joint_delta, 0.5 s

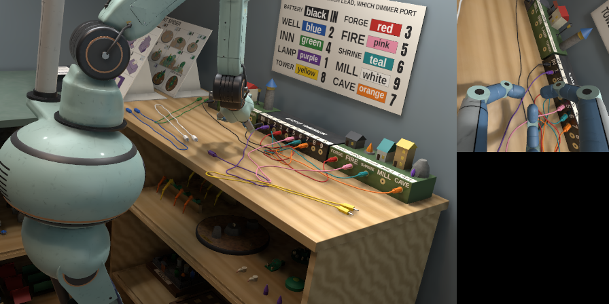R joints 9 36 136 -54 -55 75, 470 88 87, 62 56 -55, 77 -58 26, 27, tips 0 -22 133, 19 11 133, -19 10 133. Torso joints 311. Base. Camera -437 -1158 539, 54 77 -34, 84 -54 11

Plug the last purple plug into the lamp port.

R613467427001564559501i500499500m500500500
